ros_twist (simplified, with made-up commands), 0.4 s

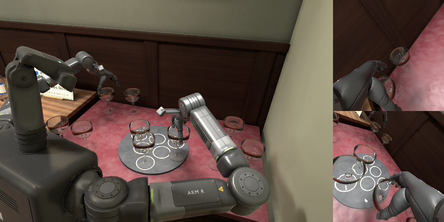R 515 -180 177, 0 0 -100, 76 65 0, 90, tips 15 -7 124, 21 100 125, 4 98 125, -13 94 122, -28 94 108. L 676 335 181, 0 0 -100, -99 17 0, 96, tips 15 19 119, 21 -112 120, 4 -113 122, -13 -114 118, -27 -108 100. Base. Camera -135 -477 742, 74 40 -54, 48 -88 1

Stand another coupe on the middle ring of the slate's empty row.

right_twist: {linear: {x: 0.035, y: 0.151, z: -0.018}, angular: {x: 0.00, y: 0.00, z: 0.00}}
right_gripper: {position: 0.076}
right_thumb: {thumb_x: -0.001, thumb_y: -0.002, thumb_z: -0.001}
right_index: {index_x: 0.000, index_y: 0.000, index_z: 0.000}
right_middle: {middle_x: 0.000, middle_y: 0.000, middle_z: 0.000}
right_ring: {ring_x: 0.002, ring_y: -0.004, ring_z: 0.000}
right_little: {little_x: 0.000, little_y: 0.000, little_z: 0.000}
left_twist: {linear: {x: 0.044, y: 0.099, z: -0.011}, angular: {x: 0.00, y: 0.00, z: 0.00}}
left_gripper: {position: 0.096}
left_thumb: {thumb_x: 0.000, thumb_y: 0.000, thumb_z: 0.000}
left_index: {index_x: 0.000, index_y: 0.000, index_z: 0.000}
left_middle: {middle_x: 0.000, middle_y: 0.000, middle_z: 0.000}
left_ring: {ring_x: 0.000, ring_y: 0.000, ring_z: 0.000}
left_little: {little_x: 0.000, little_y: 0.000, little_z: 0.000}
cmd_vel: {linear: {x: 0.000, y: 0.000}, angular: {z: 0.000}}
